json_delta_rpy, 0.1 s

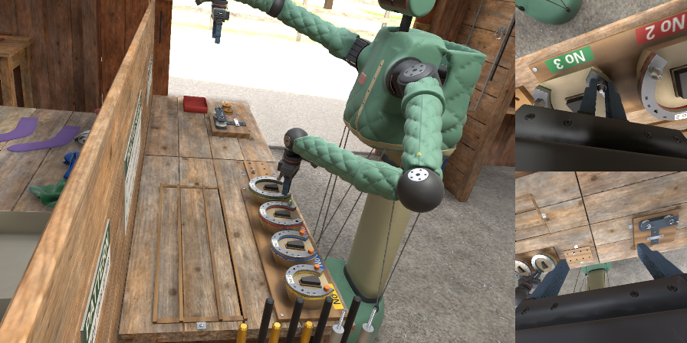R 755 -269 1370, 0 0 -100, 0 -100 0, 110. L 500 252 933, 0 0 -100, 53 85 0, 14. Base. Camera 977 1530 1664, -24 -86 -44, -97 19 15

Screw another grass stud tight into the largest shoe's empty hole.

{"left": {"rotation": {"roll": 0.0, "pitch": -0.2, "yaw": -12.0}, "grip": 0.09}}
